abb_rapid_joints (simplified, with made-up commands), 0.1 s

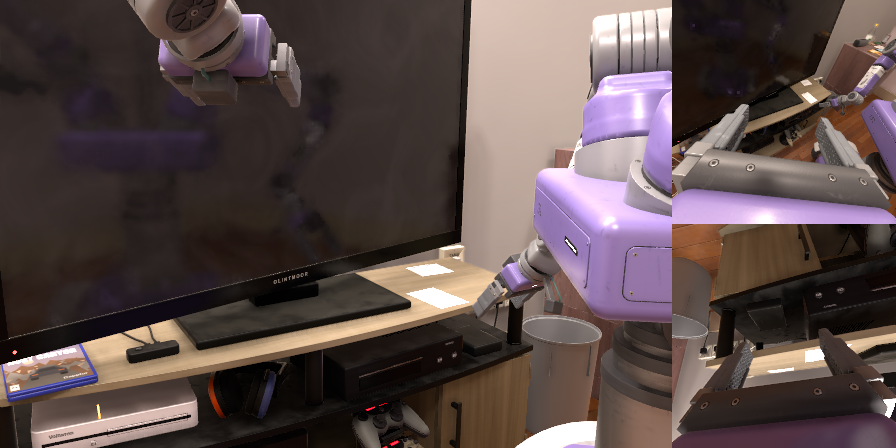R joints 104 73 20 121 -21 -60 -42, 157 -484 480, 41 -51 -76, 77 63 -1, 94. L joints 10 37 -5 92 52 74 51, 500 98 908, 3 -93 -37, -100 -2 -1, 94. Torso joints 78. Camera 298 763 911, 15 -97 -21, -99 -15 0
T_ROB_R: MoveAbsJ [104.0,73.3,20.0,121.2,-20.6,-60.2,-42.4], v10, fine, tool0;
T_ROB_R: g_MoveTo 94.0;
T_ROB_L: MoveAbsJ [10.3,37.2,-4.5,91.5,52.2,74.2,50.7], v10, fine, tool0;
T_ROB_L: g_MoveTo 94.0;
Set_torso [78.0];

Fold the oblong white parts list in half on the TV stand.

T_ROB_R: MoveAbsJ [98.6,64.2,23.1,128.0,-8.0,-56.4,-44.6], v400, fine, tool0;
T_ROB_L: MoveAbsJ [10.3,37.2,-4.5,91.5,52.2,74.2,50.8], v10, fine, tool0;
